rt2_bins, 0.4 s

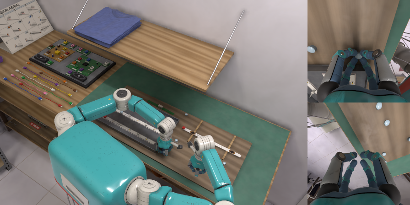R 335 -343 947, 0 0 -100, 41 -91 0, 15, tips 0 -14 123, 14 0 123, 0 14 123, -14 0 123. L 371 -115 847, -1 0 -100, -59 -81 0, 12, tips 0 14 123, 14 0 123, 0 -12 122, -12 0 122. Base. Camera -349 -623 2116, 54 45 -71, 66 -75 3

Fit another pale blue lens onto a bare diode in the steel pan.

0 128 128 128 128 128 128 224 128 128 128 128 128 128 128 128 128 128 128 128 125 157 152 128 128 128 255 128 128 128 128 128 128 128 128 128 128 128 128 128 128 128
